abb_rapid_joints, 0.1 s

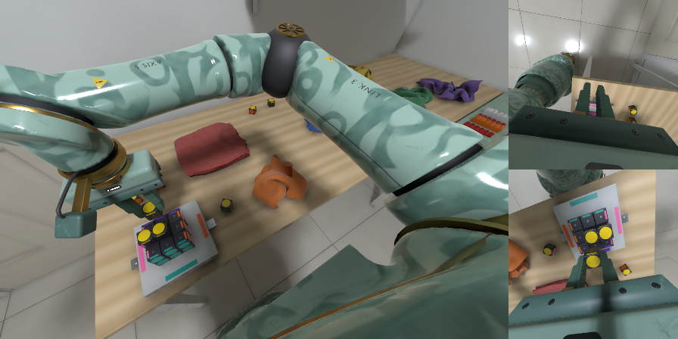R joints 113 1 -89 96 -118 110 -117, 432 69 141, 0 -1 -100, 6 100 -1, 26. L joints 90 75 -53 136 158 -140 21, 373 312 182, -1 0 -100, 100 -8 -1, 12. Torso joints 187. Base. Head -30 52. Camera 202 -36 451, 53 -31 -79, -50 -87 0
T_ROB_R: MoveAbsJ [113.4,1.2,-89.2,95.9,-118.0,110.4,-117.3], vmax, fine, tool0;
T_ROB_R: g_MoveTo 26.0;
T_ROB_L: MoveAbsJ [90.5,74.9,-52.5,136.0,158.1,-139.8,21.4], vmax, fine, tool0;
T_ROB_L: g_MoveTo 12.0;
Set_torso [186.8];
Set_base [0.0,0.0,0.0];
Set_head [-29.9,52.1];

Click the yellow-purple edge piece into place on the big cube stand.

T_ROB_R: MoveAbsJ [113.0,0.4,-89.9,95.0,-117.8,108.9,-120.8], vmax, fine, tool0;
T_ROB_R: g_MoveTo 0.0;
T_ROB_L: MoveAbsJ [90.4,75.0,-52.4,136.0,158.1,-139.7,21.3], vmax, fine, tool0;
Set_base [0.0,0.1,0.0];
